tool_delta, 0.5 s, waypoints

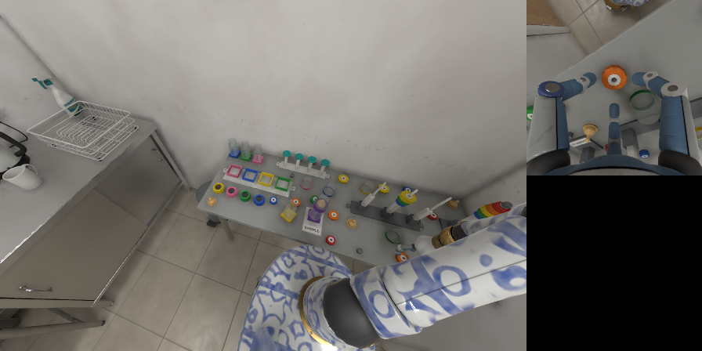R 571 736 154, -1 100 -1, -20 0 98, 59, tips 0 -38 146, 32 19 147, -33 19 147. Base. Camera 1591, 0 80 59, 100 0 0

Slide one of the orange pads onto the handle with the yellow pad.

R498500536500500500484t500509500i492496500m507496500 B500500500
